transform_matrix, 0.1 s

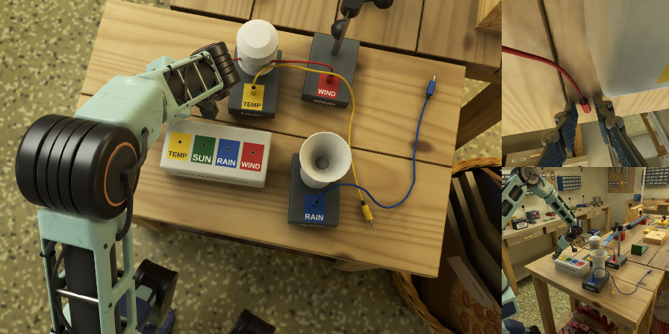R 435 276 24, -28 58 -76, -90 -44 -1, 27. Base. Camera 255 -83 1025, 19 10 -98, 46 -89 0
matrix: 0.341 -0.897 -0.280 0.435 -0.682 -0.441 0.584 0.276 -0.647 -0.008 -0.762 0.024; gripper: 0.027
base: 0.000 0.000 0.000

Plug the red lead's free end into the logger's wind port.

matrix: 0.341 -0.897 -0.279 0.435 -0.682 -0.441 0.583 0.276 -0.647 -0.008 -0.763 0.023; gripper: 0.000
